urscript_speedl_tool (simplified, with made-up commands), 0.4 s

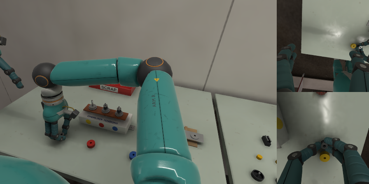R -243 464 410, -1 100 0, -27 -1 -96, 6, tips 0 -12 145, 12 11 146, -12 12 147. L -451 302 480, 0 100 0, 99 0 -15, 126, tips 0 75 145, 12 -74 147, -12 -74 147. Base. Camera 482, 4 55 84, 100 -6 0

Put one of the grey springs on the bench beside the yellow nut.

right: speedl(in_tool([0.000, 0.000, -0.016, 0.00, 0.00, -0.01]), a=5)
right: rq_move(212)
right: set_thumb([0.000, -0.032, 0.008])
right: set_index([0.000, 0.023, 0.005])
right: set_middle([0.000, 0.025, 0.006])
left: speedl(in_tool([0.000, 0.000, 0.000, 0.00, 0.00, 0.00]), a=5)
left: rq_move(0)
left: set_thumb([0.000, 0.000, 0.000])
left: set_index([0.000, 0.000, 0.000])
left: set_middle([0.000, 0.000, 0.000])
set_base([0.000, 0.000, 0.000])
